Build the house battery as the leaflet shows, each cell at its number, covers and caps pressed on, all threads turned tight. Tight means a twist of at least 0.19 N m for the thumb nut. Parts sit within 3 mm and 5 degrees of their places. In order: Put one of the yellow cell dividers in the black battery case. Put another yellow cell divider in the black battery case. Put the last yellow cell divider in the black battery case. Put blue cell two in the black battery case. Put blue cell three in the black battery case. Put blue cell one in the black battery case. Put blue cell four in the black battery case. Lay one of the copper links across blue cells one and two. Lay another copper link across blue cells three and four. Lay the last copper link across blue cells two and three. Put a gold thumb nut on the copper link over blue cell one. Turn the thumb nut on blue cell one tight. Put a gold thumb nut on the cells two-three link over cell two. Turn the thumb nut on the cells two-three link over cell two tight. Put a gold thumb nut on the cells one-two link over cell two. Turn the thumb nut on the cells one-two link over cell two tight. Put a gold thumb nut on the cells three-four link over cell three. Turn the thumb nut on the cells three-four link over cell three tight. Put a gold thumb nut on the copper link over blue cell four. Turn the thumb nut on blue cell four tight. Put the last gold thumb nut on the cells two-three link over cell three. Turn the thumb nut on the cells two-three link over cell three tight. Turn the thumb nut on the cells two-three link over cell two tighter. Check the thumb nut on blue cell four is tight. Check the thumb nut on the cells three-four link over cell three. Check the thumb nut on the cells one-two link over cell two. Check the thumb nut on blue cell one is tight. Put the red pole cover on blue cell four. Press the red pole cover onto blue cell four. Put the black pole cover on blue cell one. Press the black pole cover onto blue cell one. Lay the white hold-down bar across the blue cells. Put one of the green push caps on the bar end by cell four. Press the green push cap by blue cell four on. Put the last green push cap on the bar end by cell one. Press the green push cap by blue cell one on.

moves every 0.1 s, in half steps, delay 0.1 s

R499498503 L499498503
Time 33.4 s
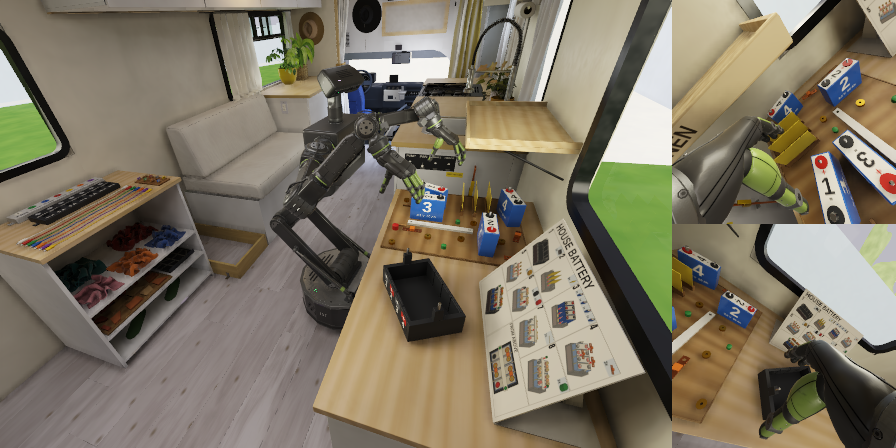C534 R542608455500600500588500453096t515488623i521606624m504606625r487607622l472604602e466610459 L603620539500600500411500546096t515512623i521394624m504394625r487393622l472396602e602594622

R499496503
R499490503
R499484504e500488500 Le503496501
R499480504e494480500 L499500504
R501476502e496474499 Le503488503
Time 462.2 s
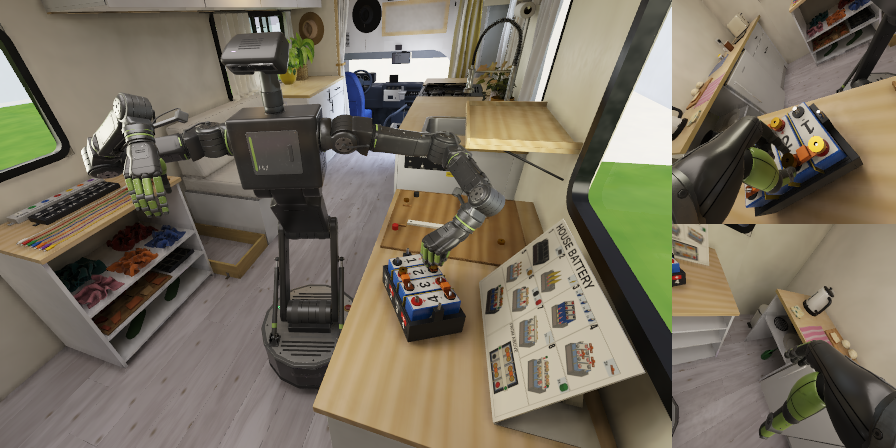C534 R388581418500600500531500405096t515488623i521606624m504606625r487607622l472604602e322572468 L561643415500600500599500516009t513471625i517437626m506455570r490459562l478460556e581586488

Lt498482497i503516496
Li500516495
Lt502482497i499516495
Lt496497500i503503500
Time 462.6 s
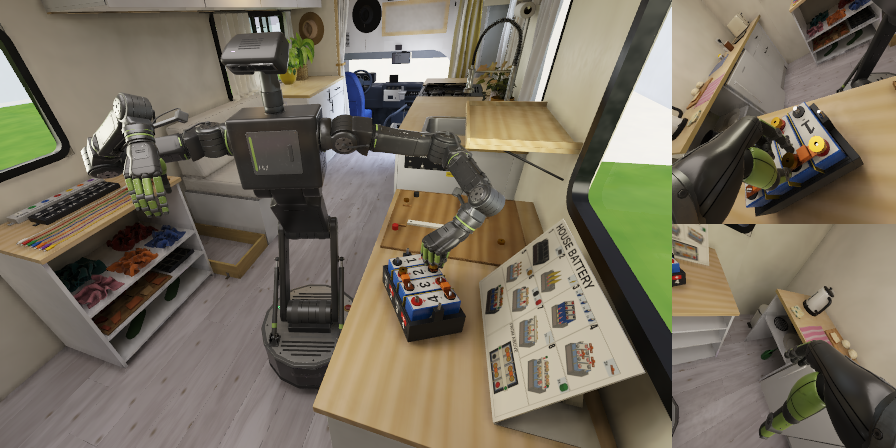C534 R388581418500600500531500405096t515488623i521606624m504606625r487607622l472604602e322572468 L561643415500600500599500516004t505467625i526440626m506455570r490459562l478460556e581586488

Lt494500500i504500500
Li503498500
Lt501505499i499496499
Lt508507500i493493500
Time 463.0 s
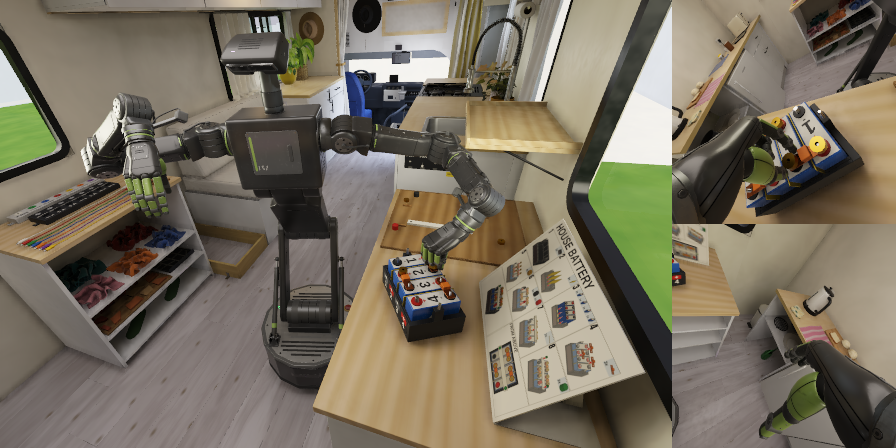C534 R388581417500600500531500405096t515488623i521606624m504606625r487607622l472604602e322572468 L561643414500600500599500516003t500466625i530441626m506455570r490459562l478460556e581586488

Lt514508500i487493500
Lt514506500i487495500
Lt509499499i492502499
Lt504491498i498509498
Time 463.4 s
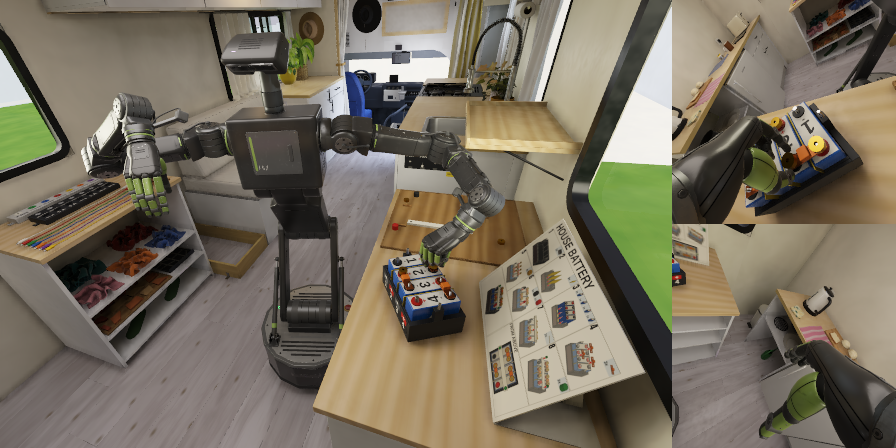C534 R388581418500600500531500405096t515488623i521606624m504606625r487607622l472604602e322572468 L561643415500600500599500516015t514474625i517433626m506455570r490459562l478460556e581586488

Lt501485497i501515497
Lt498485497i502515497
hold
Lt498486497i503514496
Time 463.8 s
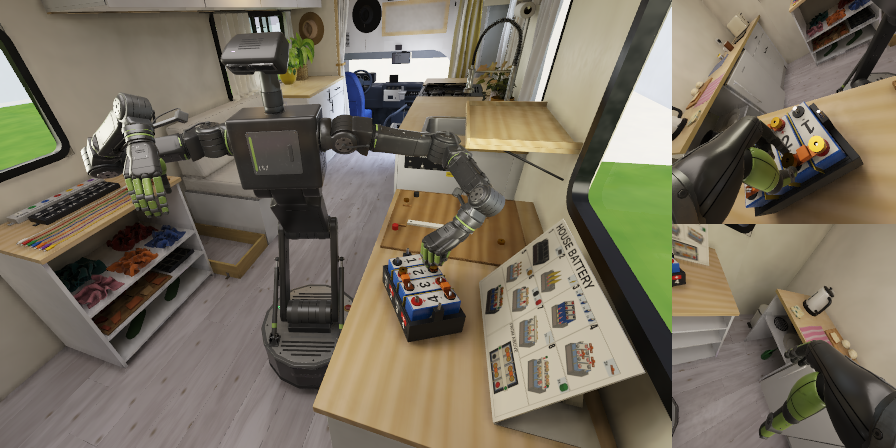C534 R388581417500600500531500405096t515488623i521606624m504606625r487607622l472604602e322572468 L561643415500600500599500516010t515471624i515437626m506455570r490459562l478460556e581586488

Lt498485496i504514495
Lt497484496i504515495
Lt497483496i504515495
Lt498482496i503516495
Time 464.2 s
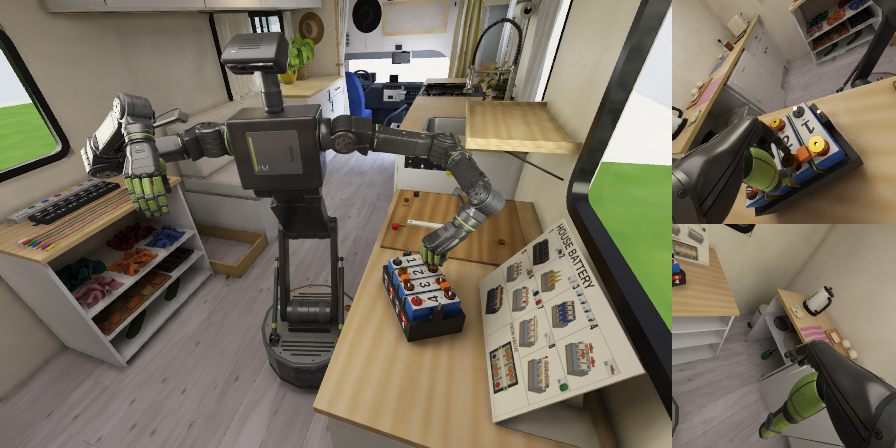C534 R388581417500600500531500405096t515488623i521606624m504606625r487607622l472604602e322572468 L561643415500600500599500516009t512470625i520438626m506455570r490459562l478460556e581586488

Lt499482497
Li499516495
Lt496496500i503504500
Lt495499500i504501500
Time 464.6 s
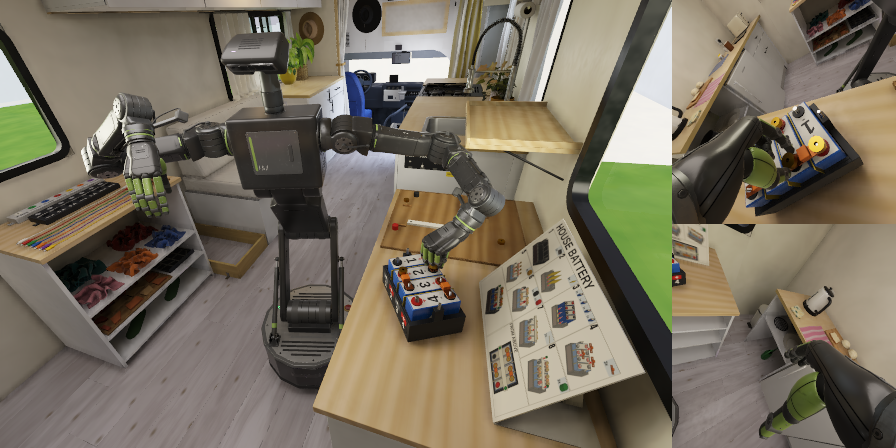C534 R388581418500600500531500405096t515488623i521606624m504606625r487607622l472604602e322572468 L561643415500600500599500516004t505467625i527441626m506455570r490459562l478460556e581586488

Lt494501500i504500500
Lt498503499i501497499
Lt505506500i495494500
Lt513508500i489492500
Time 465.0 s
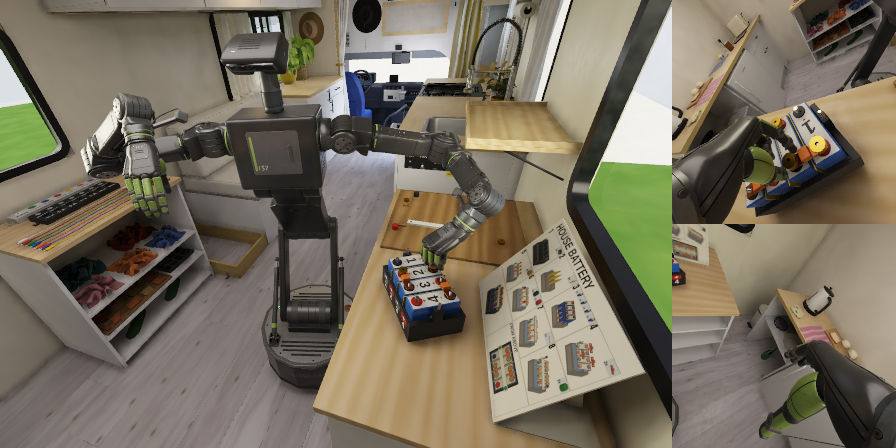C534 R388581417500600500531500405096t515488623i521606624m504606625r487607622l472604602e322572468 L561643414500600500599500516005t500468624i530440626m506455570r490459562l478460556e581586488

Lt516507500i486494500
Lt511502499i490499499
Lt506494499i496507499
Lt502487498i501513498
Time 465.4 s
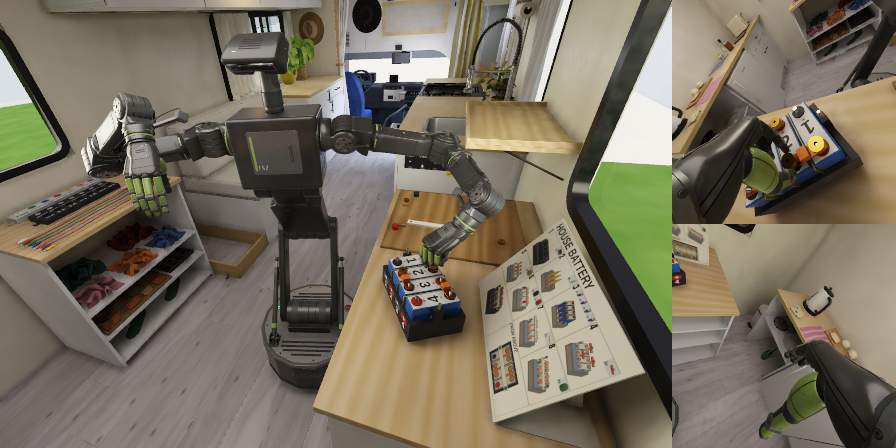C534 R388581418500600500531500405096t515488623i521606624m504606625r487607622l472604602e322572468 L561643415500600500599500516015t515474624i516433626m506455570r490459562l478460556e581586488

Lt501484497i502515497
Lt498486496i502514496
Lt497486496
Lt497486496i503514495
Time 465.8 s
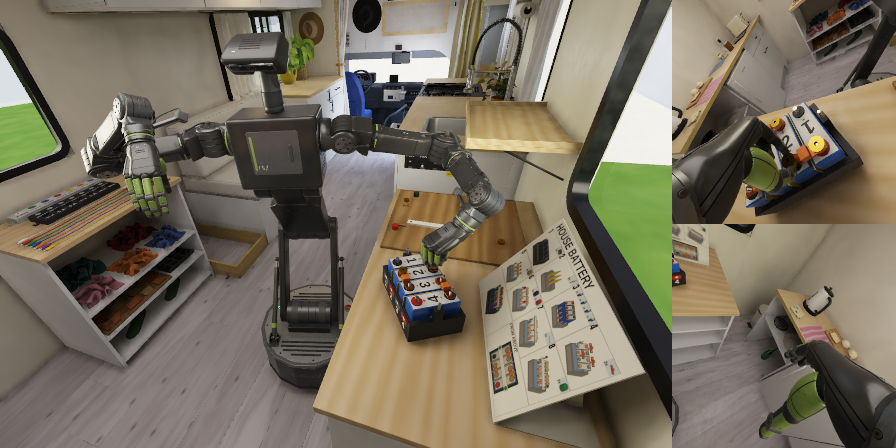C534 R388581418500600500531500405096t515488623i521606624m504606625r487607622l472604602e322572468 L561643415500600500599500516009t515471624i516437626m506455570r490459562l478460556e581586488

Lt497485496i504515495
Lt497484496i505515495
Lt497483497
Lt499482497i502516496
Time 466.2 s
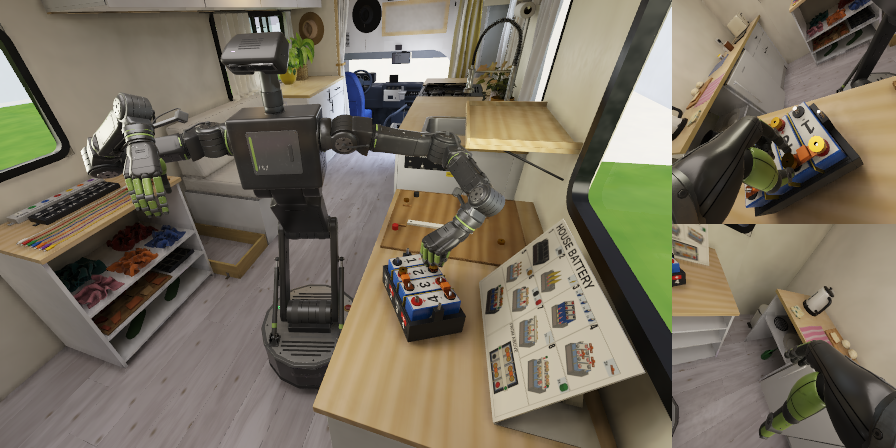C534 R388581418500600500531500405096t515488623i521606624m504606625r487607622l472604602e322572468 L561643415500600500599500516007t509469624i523439626m506455570r490459562l478460556e581586488

Lt500482497i500516496
hold
Lt496498499i503502499
Lt495501499i504499499
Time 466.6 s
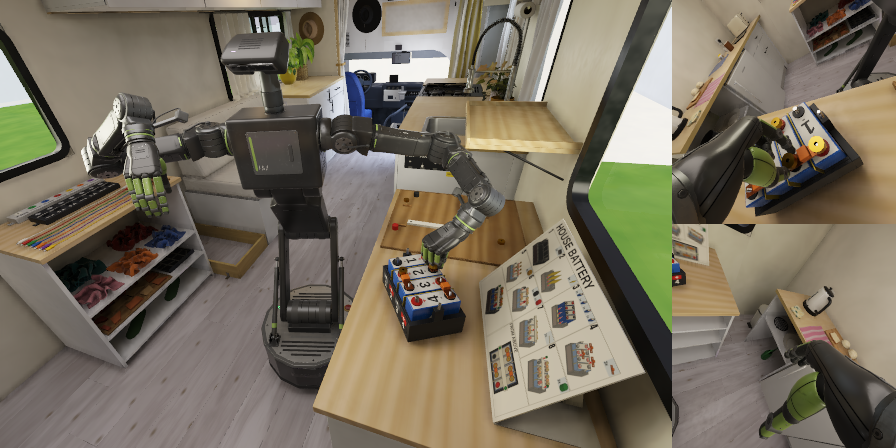C534 R388581418500600500531500405096t515488623i521606624m504606625r487607622l472604602e322572468 L561643415500600500599500516002t504466625i527441626m506455570r490459562l478460556e581586488

Lt496502500
Lt501505500i498495500
Lt509507500i491493500
Lt515507500i486493500
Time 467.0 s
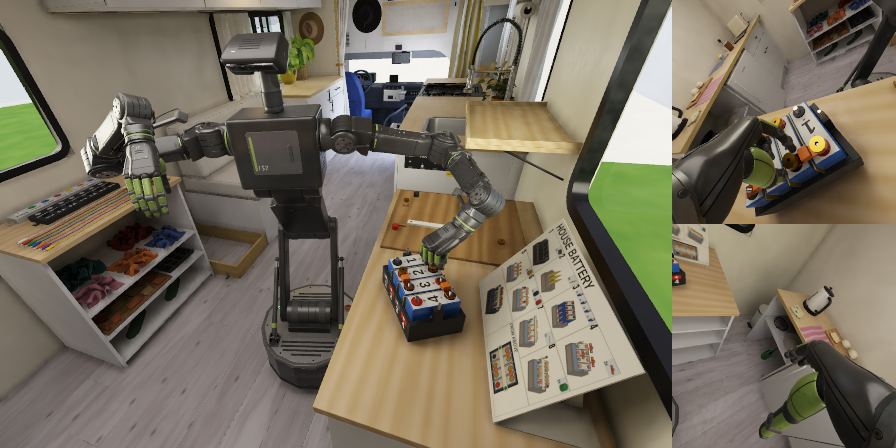C534 R388581417500600500531500405096t515488623i521606624m504606625r487607622l472604602e322572468 L561643414500600500599500516007t501469624i529438625m506455570r490459562l478460556e581586488

Lt514504500i488497500
Lt509498499i494503499
Lt503490498i499511498
Lt501485497i502515497
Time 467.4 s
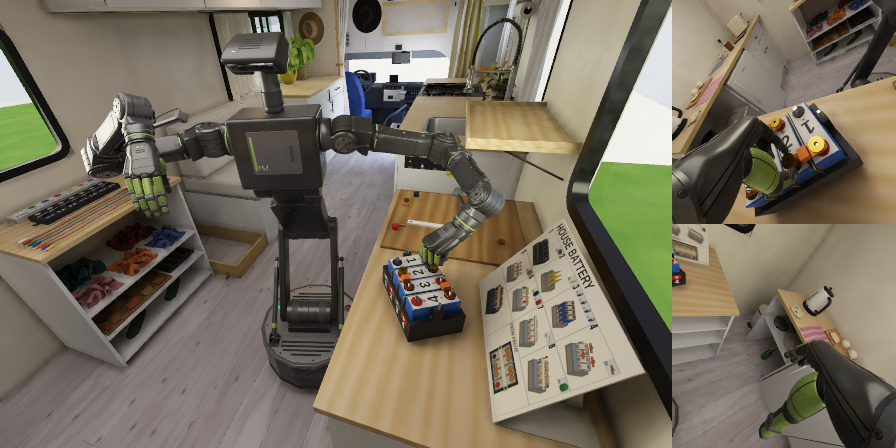C534 R388581417500600500531500405096t515488623i521606624m504606625r487607622l472604602e322572468 L561643415500600500599500516012t516473624i516435625m506455570r490459562l478460556e581586488

Lt497486497i502514497
Lt497486497i502514496
Li502514496
Lt497485497i503514496
Lt497484496i505515495
